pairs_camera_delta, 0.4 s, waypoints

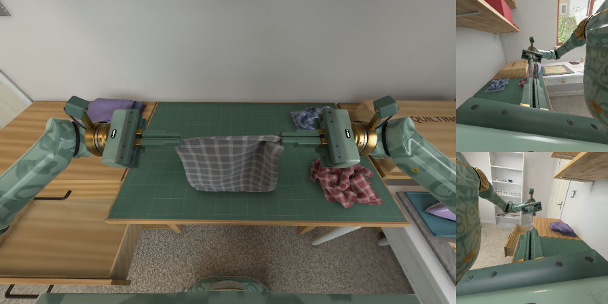R 116 -27 338, -100 0 1, 0 -95 32, 2. L -106 -26 338, 100 0 0, 0 94 -33, 2. Base. Head 0 52. Camera 1322, 0 -62 -78

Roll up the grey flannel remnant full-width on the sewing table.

R: position x=+1 y=-2 z=-3 rotation rx=+33.0 ry=+0.1 rz=+0.0 grip=-1 | L: position x=-1 y=-3 z=-4 rotation rx=+32.9 ry=+0.0 rz=+0.0 grip=+2 | base forward=+0 left=+0 turn_left=+0.0 | head pan=+0.0 tilt=+0.1
